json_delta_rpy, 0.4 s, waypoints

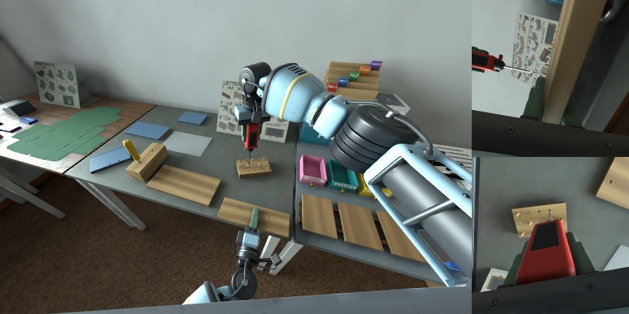R 649 -85 986, 0 -1 -100, -20 98 -1, 42. L 441 -91 794, 95 -30 1, 1 0 -100, 16. Base. Head -3 45. Camera 182 -4 1345, 71 -4 -70, -5 -100 0

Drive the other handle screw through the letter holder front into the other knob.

{"right": {"position": {"x": -28.5, "y": -11.6, "z": 2.9}, "rotation": {"roll": 0.0, "pitch": 0.5, "yaw": 0.0}, "grip": 0.29}, "left": {"position": {"x": -10.1, "y": -1.5, "z": 17.9}, "rotation": {"roll": 0.3, "pitch": -0.2, "yaw": 0.0}, "grip": 0.00}, "base": {"forward": 0.1, "left": 0.2, "turn_left": 0.0}}
